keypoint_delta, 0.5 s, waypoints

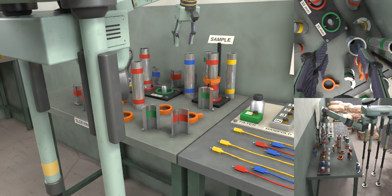R 146 165 1143, -10 97 23, 96 3 29, 57. Base. Camera 412, -2 34 94, 100 5 0

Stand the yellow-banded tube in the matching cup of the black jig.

R695535383468470549463475563
